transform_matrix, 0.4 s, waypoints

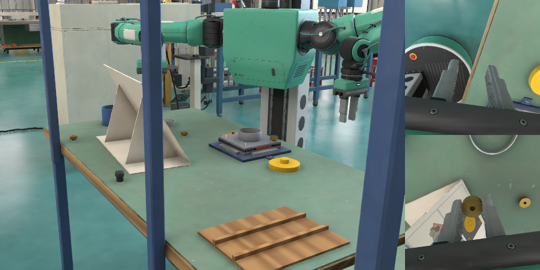R 447 -276 930, 1 0 -100, -73 69 -1, 24. L 342 437 920, -1 -1 -100, 96 -29 0, 35. Base. Camera 1730 880 1262, -78 -56 -28, -58 81 1
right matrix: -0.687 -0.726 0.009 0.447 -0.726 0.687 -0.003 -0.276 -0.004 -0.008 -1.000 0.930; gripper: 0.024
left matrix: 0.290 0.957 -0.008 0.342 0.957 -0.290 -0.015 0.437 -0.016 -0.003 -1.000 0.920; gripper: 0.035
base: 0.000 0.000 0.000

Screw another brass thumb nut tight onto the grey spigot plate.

right matrix: -0.553 -0.833 0.001 0.436 -0.833 0.553 0.000 -0.132 0.000 -0.001 -1.000 0.921; gripper: 0.000
left matrix: 0.290 0.957 -0.008 0.341 0.957 -0.290 -0.015 0.437 -0.017 -0.003 -1.000 0.919
